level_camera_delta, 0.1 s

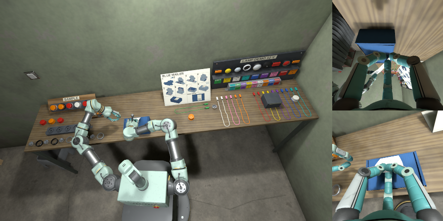R -384 1229 726, -10 62 78, 76 56 -34, 0, tips 0 -10 147, 5 -2 144, -3 5 145. L -529 1247 781, 53 85 3, -48 27 84, 9, tips 0 13 146, 11 -6 146, -11 -6 146. Base. Camera 2238, -9 83 55, 99 10 0

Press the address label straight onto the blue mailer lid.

R499510501500500500512t500519488i481494487m518486485 L536514503500500500501t500500500i501499500m500500500 B500500500
